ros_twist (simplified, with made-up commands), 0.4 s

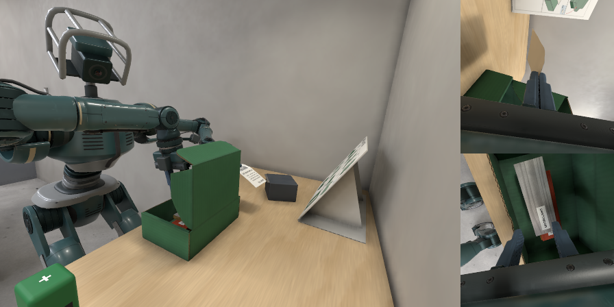R 444 -4 112, 17 13 -98, 99 -3 16, 46. L 510 229 143, 91 -38 -17, 16 -6 99, 0. Base. Camera 830 -447 360, -45 86 -22, 88 47 6

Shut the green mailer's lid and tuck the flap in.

right_twist: {linear: {x: 0.147, y: -0.085, z: 0.078}, angular: {x: 0.69, y: 0.34, z: 0.07}}
right_gripper: {position: 0.022}
left_twist: {linear: {x: 0.000, y: 0.000, z: 0.000}, angular: {x: 0.00, y: 0.00, z: 0.00}}
left_gripper: {position: 0.000}
cmd_vel: {linear: {x: 0.000, y: 0.000}, angular: {z: 0.000}}
